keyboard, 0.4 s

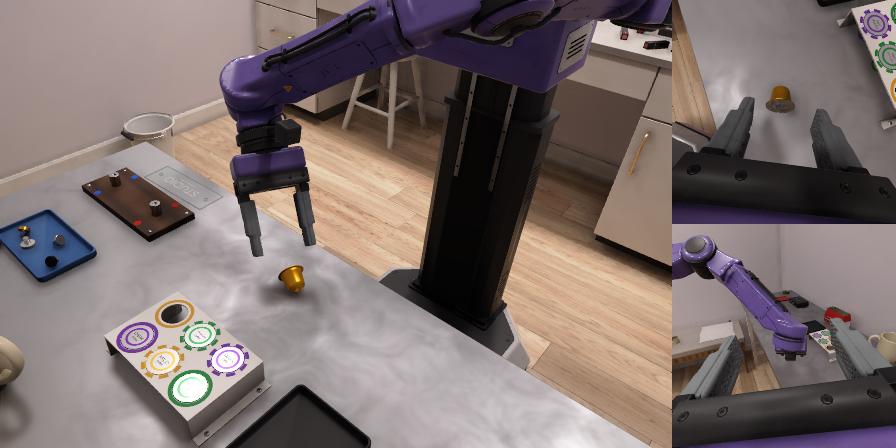R -177 184 849, 44 7 -90, -88 -15 -45, 94. L -58 454 556, 22 78 -58, -94 0 -35, 62. Camera 510, 2 60 80, 100 -3 0

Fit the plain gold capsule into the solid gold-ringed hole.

-
